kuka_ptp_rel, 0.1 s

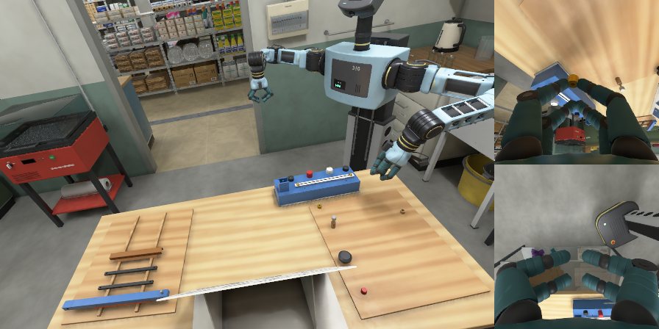R joints 95 87 -81 125 -82 101 70, 362 -340 235, 0 0 -100, -87 50 0, 13, tips 19 -15 109, 19 14 109, -19 15 109, -19 -15 109. L joints 96 102 -100 124 -78 68 50, 383 343 160, 22 -35 -91, 86 51 1, 9, tips 19 8 130, 19 -18 131, -19 -6 130, -19 5 130. Torso joints 715. Base. Camera 1083 678 770, -39 -70 -60, -81 57 -14

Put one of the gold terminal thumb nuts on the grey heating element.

R: GRIP(12.5)
L: PTP_REL {A1 -0.99, A2 -2.49, A3 -0.24, A4 0.68, A5 -0.15, A6 -0.80, A7 -1.11}
L: GRIP(0.0)
